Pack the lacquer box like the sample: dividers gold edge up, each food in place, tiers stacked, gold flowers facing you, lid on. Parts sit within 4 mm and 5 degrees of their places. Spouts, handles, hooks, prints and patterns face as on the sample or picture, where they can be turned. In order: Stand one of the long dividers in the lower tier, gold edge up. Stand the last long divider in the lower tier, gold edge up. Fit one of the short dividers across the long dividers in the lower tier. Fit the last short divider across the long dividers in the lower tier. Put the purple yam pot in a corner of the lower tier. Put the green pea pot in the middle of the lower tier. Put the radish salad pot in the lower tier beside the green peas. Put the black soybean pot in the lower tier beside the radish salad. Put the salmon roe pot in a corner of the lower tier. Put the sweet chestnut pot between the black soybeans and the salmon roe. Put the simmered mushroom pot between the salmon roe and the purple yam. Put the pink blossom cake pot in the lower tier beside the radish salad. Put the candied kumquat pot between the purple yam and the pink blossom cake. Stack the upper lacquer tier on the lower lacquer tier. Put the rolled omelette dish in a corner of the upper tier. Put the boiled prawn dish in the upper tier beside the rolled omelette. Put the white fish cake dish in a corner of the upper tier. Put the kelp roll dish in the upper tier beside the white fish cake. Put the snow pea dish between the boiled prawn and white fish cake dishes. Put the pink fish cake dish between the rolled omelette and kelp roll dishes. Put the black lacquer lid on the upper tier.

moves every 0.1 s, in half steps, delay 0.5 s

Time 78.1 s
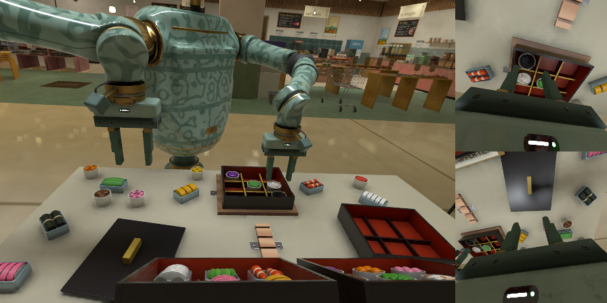C525 R456557362500600500400500493046e385490371 L543584399500600500400500494046e563512466

L499498502 B501513467
B501518457
B502522448
B502524440
B503527433
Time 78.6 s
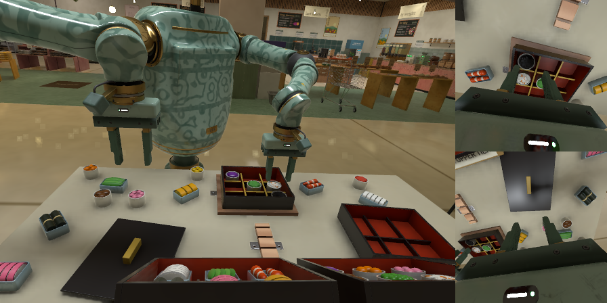C525 R454557363500600501400500495046e383490375 L542584398500600500400500496046e564512465

B503529427
B504531423
B504532419
B504533418
B503532420
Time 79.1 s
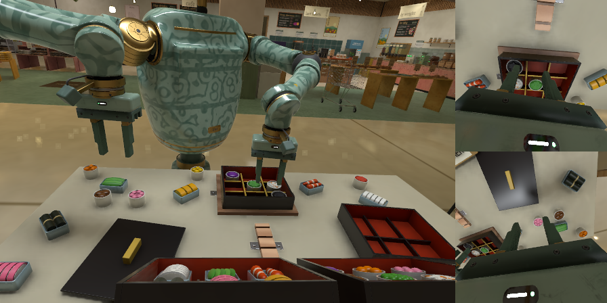C525 R440557374500600500401500514046e371490401 L532584393500600500401500514046e566512453

B503531423
B503530427
B503528432
R500500500499500502500 B503524439
R500500500 B502521448
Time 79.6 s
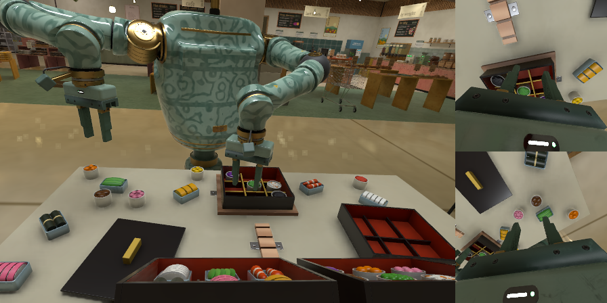C525 R423557393500600500408500539046e363490434 L517584388500600500408500539046e565512438

B501517457
B501513467
B501509478
B500505489
hold
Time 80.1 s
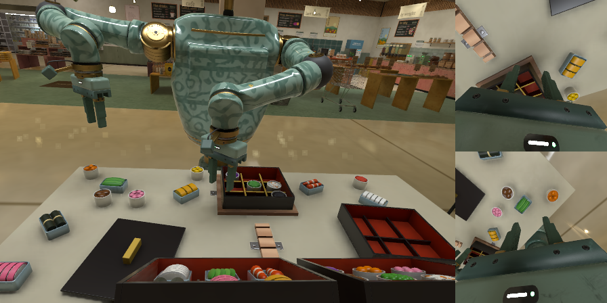C525 R412557417500600500421500562046e365490471 L501584387500600500421500562046e561512423

hold
L522500509500498500512
L549500518500496500500
L578500526500494500500
L597502532500492500500
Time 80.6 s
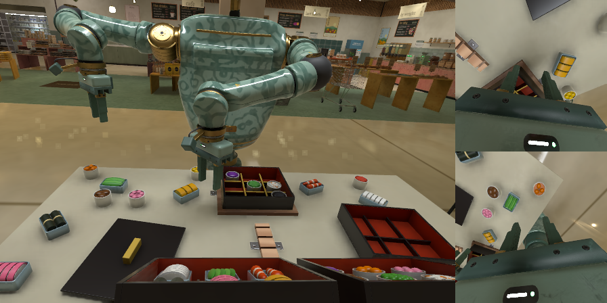C525 R409557427500600500428500570046e368490486 L494584388500600500429500570046e558512417

L604502537502490501500
L606502537503490499500
L608502538503490499500
L608502538503490499500
L608502538503490499500
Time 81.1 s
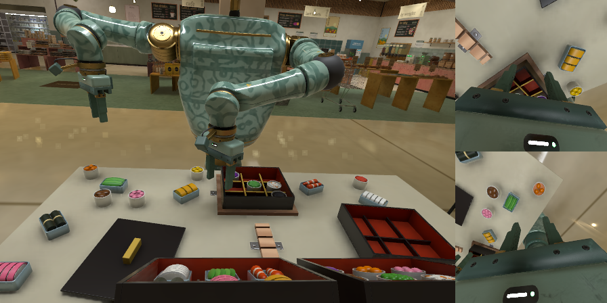C525 R409557427500600500428500570046e368490486 L504584391500600499427500568058e568511417

L608502538500490500500
L606502537500490500500
L605502539503490499500
L605500539503490499500
L606502537501490498500
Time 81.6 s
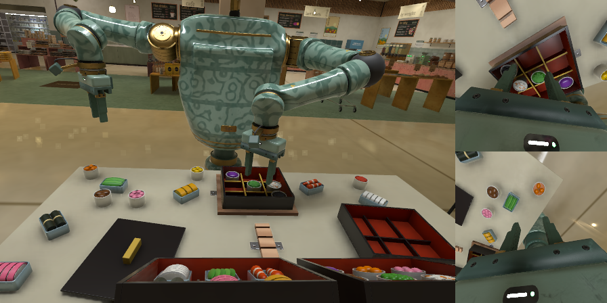C525 R409557427500600500428500570046e368490486 L534584402500600500420500561058e602508425

L606502535501492498500
L606502537501492498500
L606502537500490500500
L606502537500490500500
L606502537502490501500
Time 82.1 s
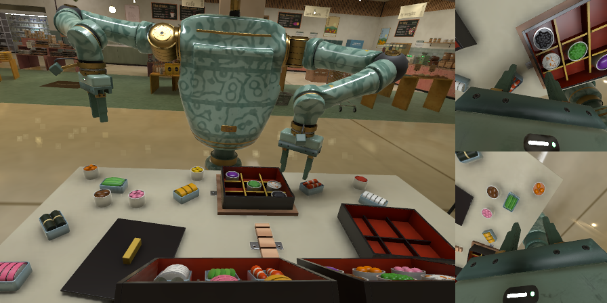C525 R409557427500600500428500570046e368490486 L559585411499600500416500554058e621507439

L606502537501490498500
L604504537501490498500
L602506536500490500500
L601516533500490500500
L589526530501492498500
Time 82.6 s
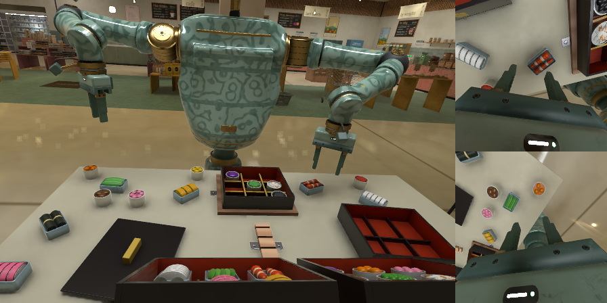C525 R409557427500600500428500570046e368490486 L588585420499600499411500547058e639507466

L563532521501494498500
L535534514501496498500
L515522507
hold
hold
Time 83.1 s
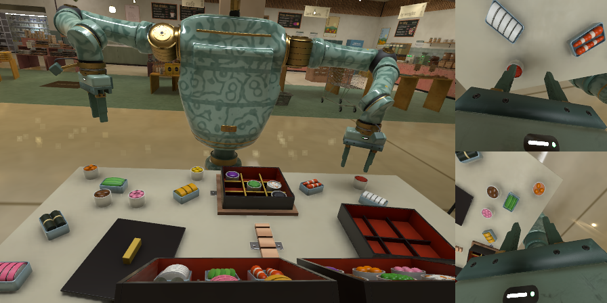C525 R409557428500600500428500570046e368490486 L618588431499600500407500538058e644506493

hold
hold
hold
L499498497
hold
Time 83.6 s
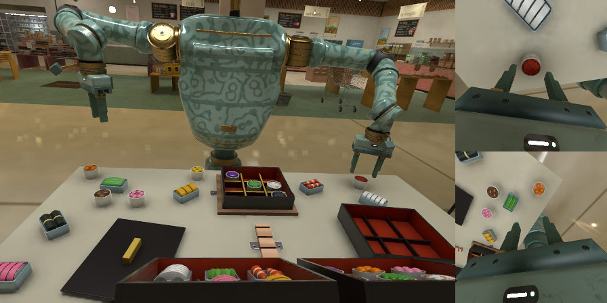C525 R409557427500600500428500570046e368490486 L625594433500600500406500535058e644506494

hold
L500500500
hold
L500502500
L500512500
L500524500
L500526500
L500520500499500502492
L499510502
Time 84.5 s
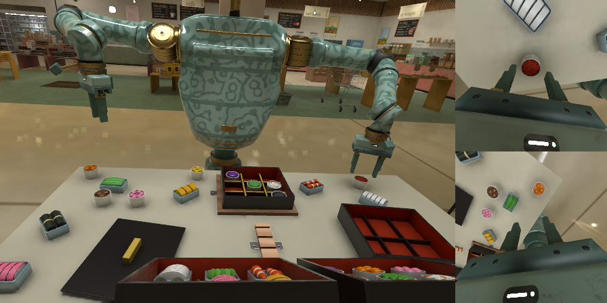C525 R409557427500600500428500570046e368490486 L625594433500600500406500535058e644506493

L499506502500500500500
hold
hold
L500500500500500500491
hold
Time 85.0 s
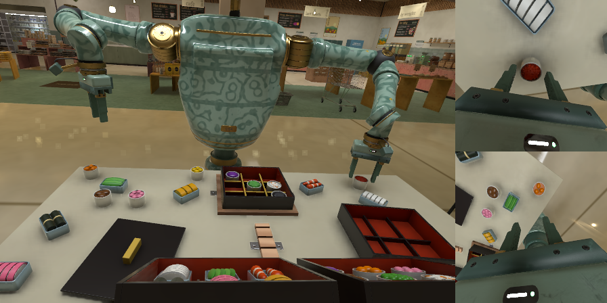C525 R409557427500600500428500570046e368490486 L624599433500600500406500535051e644507491

hold
hold
hold
hold
L502500501
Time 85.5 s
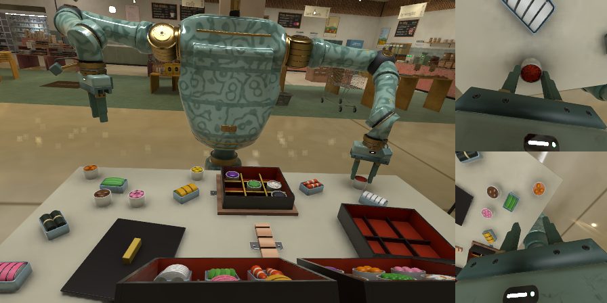C525 R409557427500600500428500570046e368490486 L624600433500600500406500535043e644507491

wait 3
L497478501500498500500
L494454500500496500500
L475436494500494500500
L451432484500492500500
L426444475500490500500
L408460472500490500500
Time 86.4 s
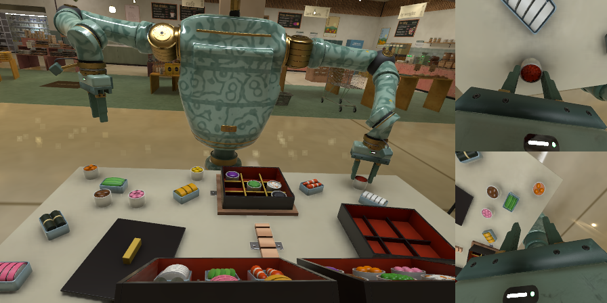C525 R409557427500600500428500570046e368490486 L624598433500600500406500535043e644507492

L402478472500490500500e490500421
L398488470502490501500e486494409
L399492469500490500500
L398496470500490500500
L398496470500490500500
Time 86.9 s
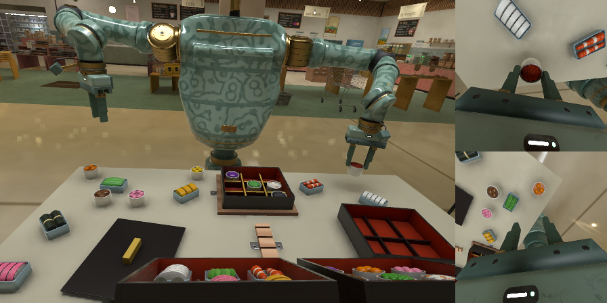C525 R409557427500600500428500570046e368490486 L610583428500600499404500528043e644506487

L397496468500490500500
L397496468499490502500
L396496470499490502500
L396496470499488502500
L399496469500490500500
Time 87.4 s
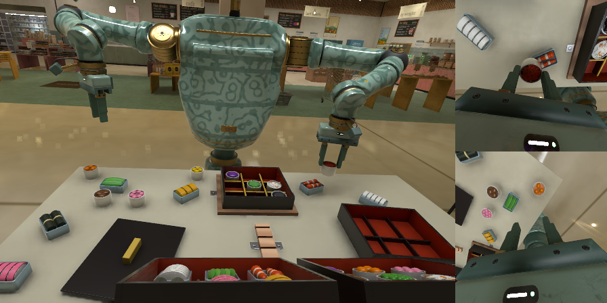C525 R409557427500600500428500570046e368490486 L585582421500600500402500519043e639505467

L397494468500490500500
L397494468499490502500
L397496468497490501500
L399498469497490501500
L399502469499490502500
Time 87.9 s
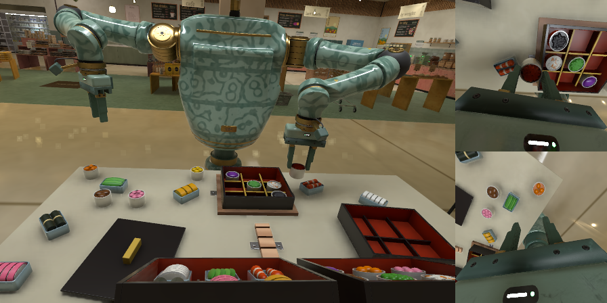C525 R409557427500600500428500570046e368490486 L555581411500600500400500509043e618505436

L404510470499490502500
L423526477497492501500
L449538483497494501500
L476544490499496502500
L493542496
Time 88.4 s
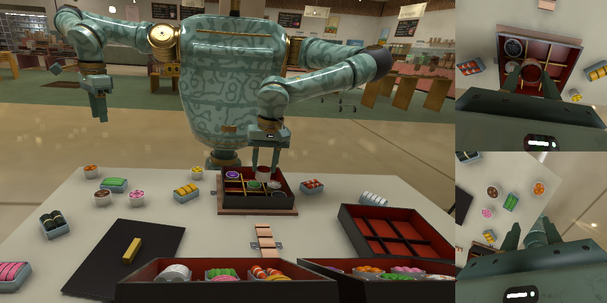C525 R409557427500600500428500570046e368490486 L530580404500600500400500501043e598504423

L502526501
hold
L502502501
hold
L501500498
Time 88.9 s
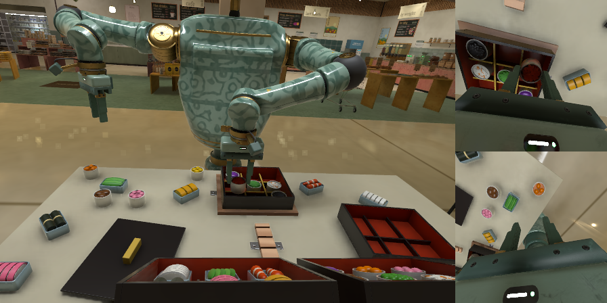C525 R409557427500600500428500570046e368490486 L514589399500600501400500494043e580510418

L501502492
L498506487500498500500
L497516491
L499524497
L499526502
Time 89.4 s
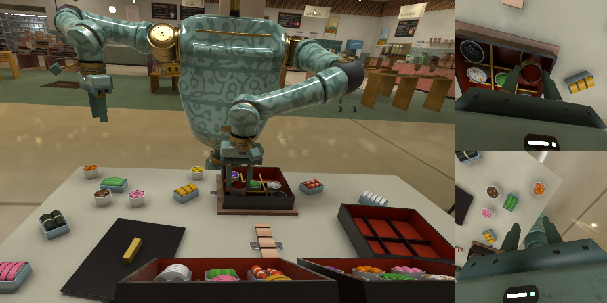C525 R409557427500600500428500570046e368490486 L515592399499600500400499494043e580513418

L501522503
L500514500
L500506500
L499502502
hold
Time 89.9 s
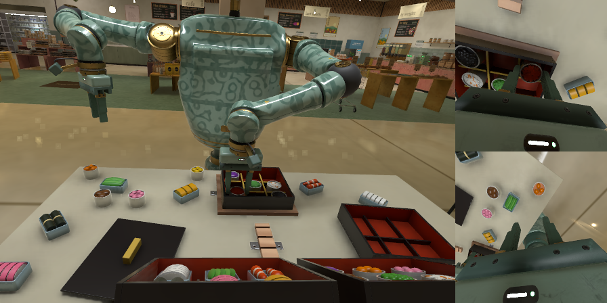C525 R409557427500600500428500570046e368490486 L514596397500600500400500493043e578515418

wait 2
L500500500500500500503
hold
L500498500500500506500
L499494502499500521500
L499492502498500533500
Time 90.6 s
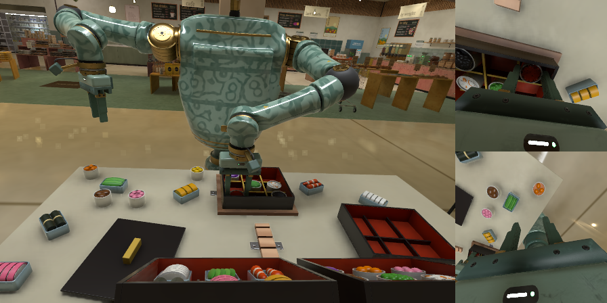C525 R409557427500600500428500570046e368490486 L514598397499600500400499493043e578518419

L500490500496500537500
L497490501497500535500
L491488501499500535500
L494480500498500525500
L500464500500500506500
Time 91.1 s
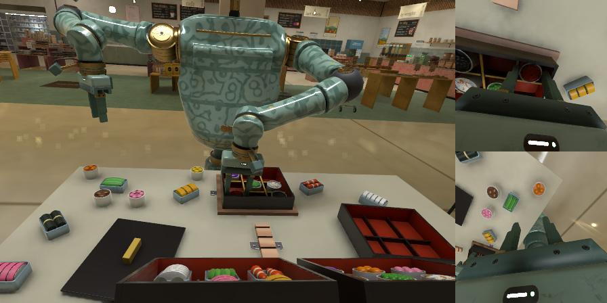C525 R409558427500600500428500570046e368490486 L514598397490599500401490493046e582519420

L496454507501500490500
L484458522501500479500
L470468541501500471500
L456482555502500467500
L446492566503500465513
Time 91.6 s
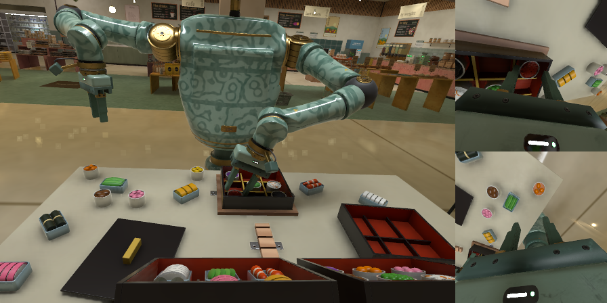C525 R409557427500600500428500570046e368490486 L513594397464593497407464494046e596524426

L443498570501500465500
L438502572500500475500
L431504574
L431512574501500498500
L434522571
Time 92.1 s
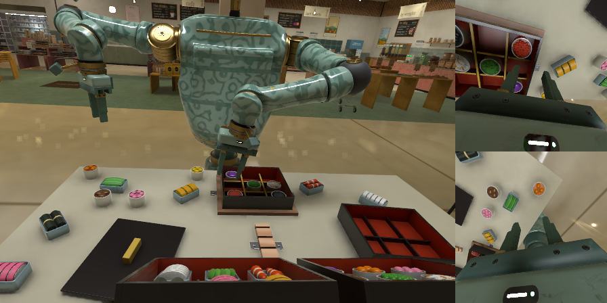C525 R409557427500600500428500570046e368490486 L506586407485599499401485494048e585513419

L448530556
L465534535
L484528518
L496514507
hold
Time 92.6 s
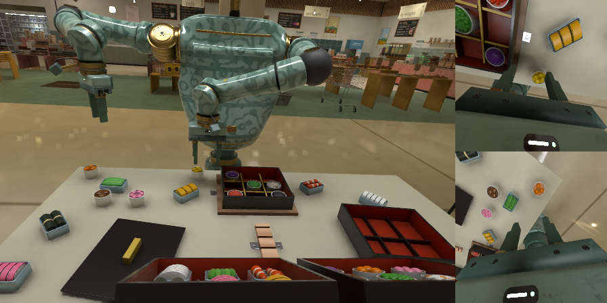C525 R409557427500600500428500570046e368490486 L486588428500600499400500494059e553509418

hold
hold
hold
hold
L502498501
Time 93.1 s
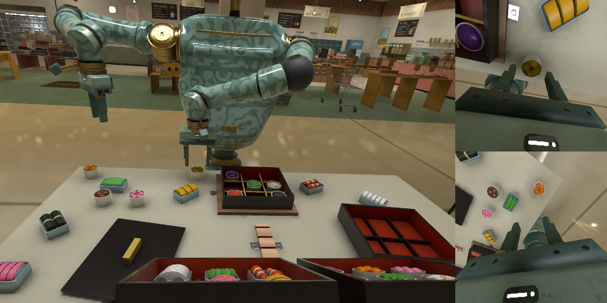C525 R409557427500600500428500570046e368490486 L482594432500600500400500494059e547513419

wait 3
L500512500
L498526499
L497526501
L499516502500500500491
L500510500
L500506500
hold
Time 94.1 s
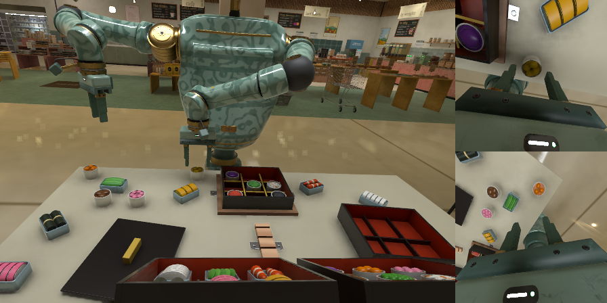C525 R409557427500600500428500570046e368490486 L482595432500600500400500494059e548514419

hold
L501500503500500500491
hold
hold
L500500500
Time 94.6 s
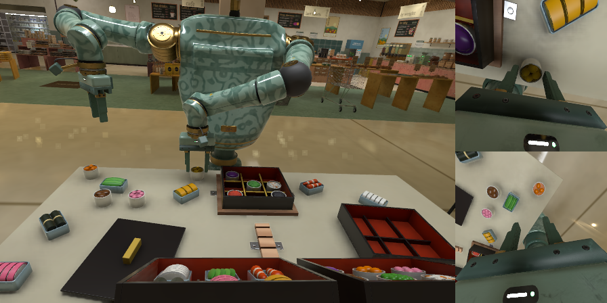C525 R409557427500600500428500570046e368490486 L481599432500600500400500493050e547517420

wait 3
L502478501
L508454496
L522434484
L544428470
L563440456
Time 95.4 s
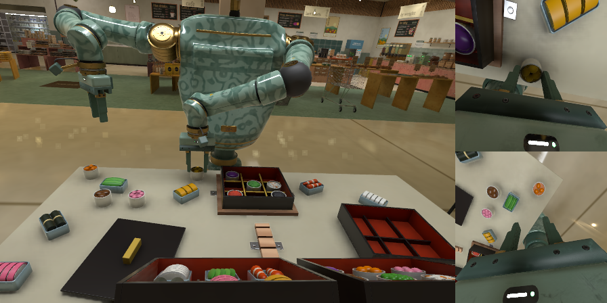C525 R409557427500600500428500570046e368490486 L481599432500600500400500493044e547517420

L578458444
L588476439
L588486439
L590492437
L588494437
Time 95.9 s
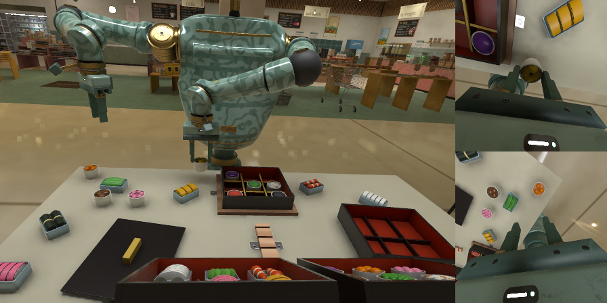C525 R409557427500600500428500570046e368490486 L486587429500600500400500494044e553508418

L588500439
L583508439
L566524452e549528516
L547536467500502500500
L525544483
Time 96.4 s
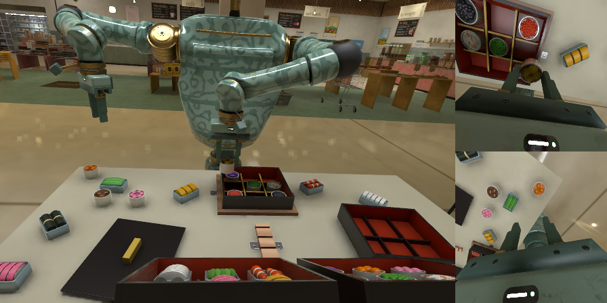C525 R409557427500600500428500570046e368490486 L511581411499600500400499494044e581503418

L508542494
L499526502
hold
L499500502
hold
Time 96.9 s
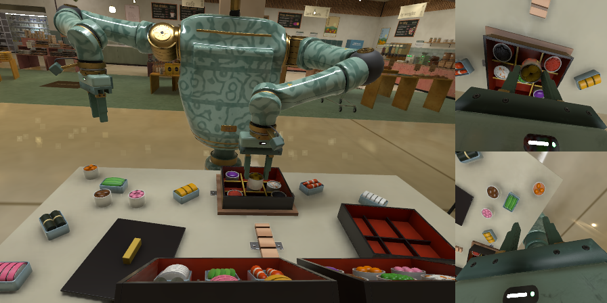C525 R409557427500600500428500570046e368490486 L529586399499600500400499494044e593509422

hold
L501502498
L501506496
L501516496
L501524498
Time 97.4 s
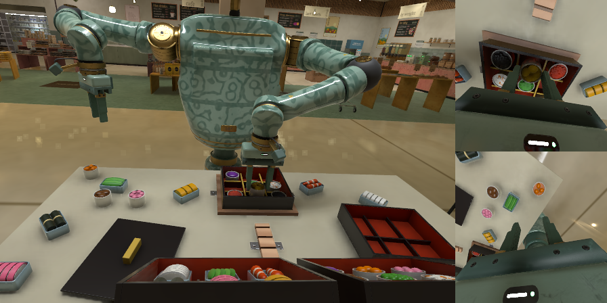C525 R409557427500600500428500570046e368490486 L529591399500600500400500494044e592512422

L499524502
L499520502500498500500
L500514500
L500506500
L502502501
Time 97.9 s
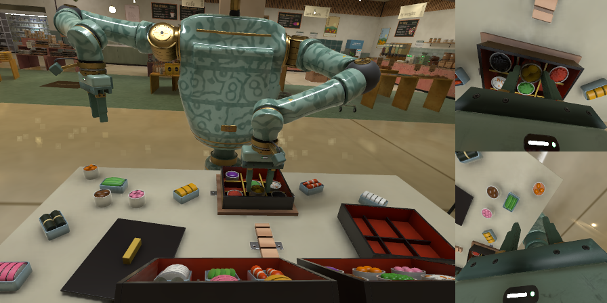C525 R409557427500600500428500570046e368490486 L529594398500600500400500495044e592513422

hold
hold
hold
L499500502500500500508
hold
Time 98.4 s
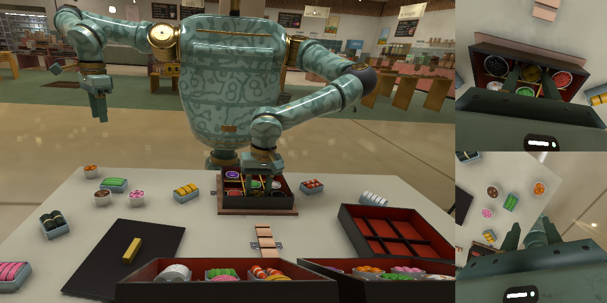C525 R409557427500600500428500570046e368490486 L529598398500600500400500494044e591516422

hold
hold
R503506492500498500512 L500486500
R508520477500492500500 L500466500
R514536458500486500500 L511450506
R518552439500482500500 L527444513
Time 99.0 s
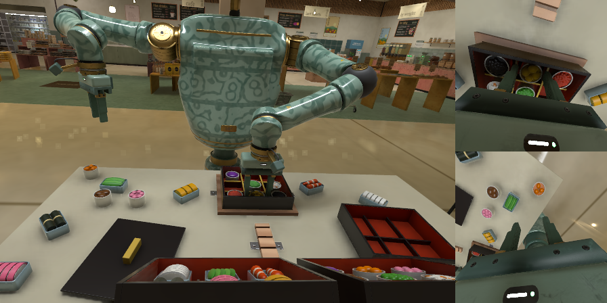C525 R409557427500600500428500570046e368490486 L529598398500600500400500494052e591516422

R522562427500480500500 L549442525
R525564426498478499500 L568446535
R525564426498476499500 L582450544
R525568426497476501500 L588454546
R521572429497476501500 L588458546
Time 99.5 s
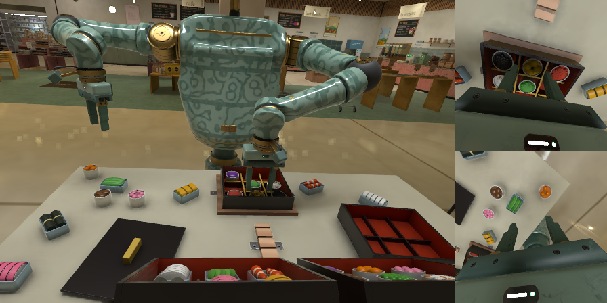C525 R411563421500600500423500564058e368498480 L530591399500600500400500494052e593512422

R518572439497478501500 L588460546
R513564456497482501500 L589460549503500499500
R509552473497486501500 L589458549
R502534488497490501500 L587460548
R499516496 L587460548
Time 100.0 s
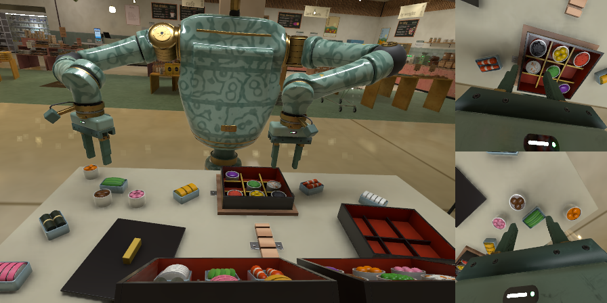C525 R417581401500600501412500547058e375525462 L550577409499600499400499494052e612502432

L588460546
R500498500 L590458547
L590460547
L588462546
L586470545
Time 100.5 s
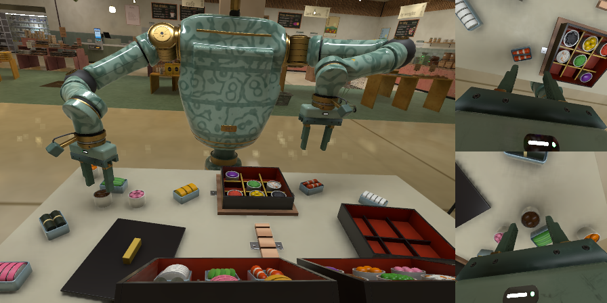C525 R420595393500600500406500534058e383537456 L573566421499600499400499494052e633497454

L580482544
L566498535
L543514523
L523520512
hold
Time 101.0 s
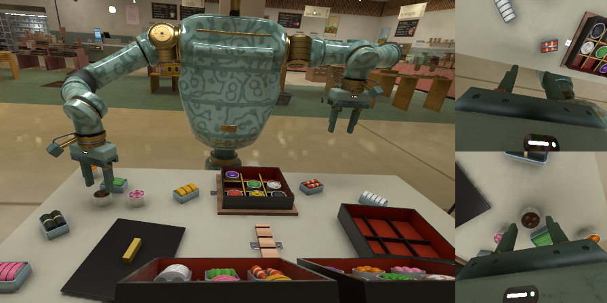C525 R420595393500600500406500534058e383537456 L596556433500600499400500494052e644500484

L502502501500500500500
L500500500
hold
R502506501
R504520501
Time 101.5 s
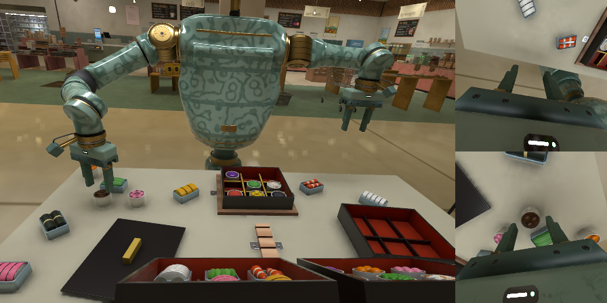C525 R419595393500600500406500534058e383537456 L609557439500600500400500494052e644506502

R506526502
R504522501
R502516501501500498492
R500510500
R498506499
hold
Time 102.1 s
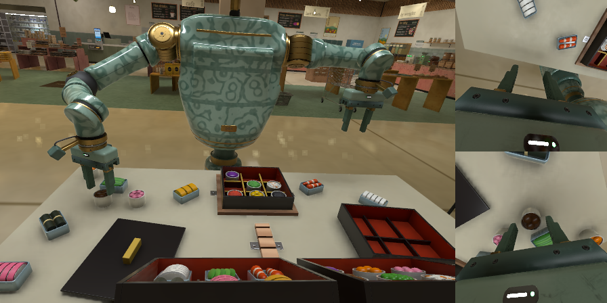C525 R420598393500600500406500534058e384538456 L609557439500600500400500494052e644506502

hold
R500498500500500500491
hold
hold
hold
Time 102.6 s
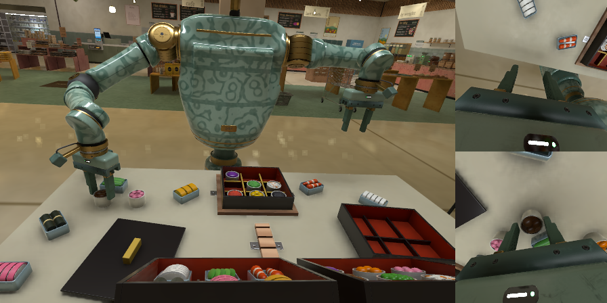C525 R420601393501600500406501534050e385540456 L609557439500600500400500494052e644506502

hold
hold
R501498503
hold
R499498502
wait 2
R502476501
R506450502499496502500
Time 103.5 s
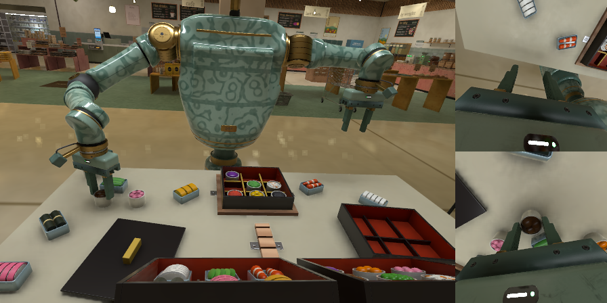C525 R420601393501600500406501534044e385540456 L609557439500600500400500494052e644506502

R525430506499492502500
R551424513500490500500
R577436517501488498500
R596458521502488501500
R606478525502488501500
R610488524501488498500
